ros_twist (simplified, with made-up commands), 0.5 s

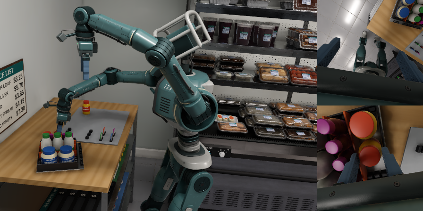R 587 -256 95, 20 0 -98, -1 -100 0, 45. L 481 124 520, 0 0 -100, 0 -100 0, 110. Base. Camera 573 1338 850, -29 -89 -35, -96 28 7

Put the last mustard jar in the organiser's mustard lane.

right_twist: {linear: {x: -0.034, y: -0.084, z: 0.085}, angular: {x: 0.00, y: 0.00, z: -0.06}}
right_gripper: {position: 0.060}
left_twist: {linear: {x: 0.000, y: 0.000, z: 0.000}, angular: {x: 0.00, y: 0.00, z: 0.00}}
left_gripper: {position: 0.110}
cmd_vel: {linear: {x: 0.000, y: 0.000}, angular: {z: 0.000}}
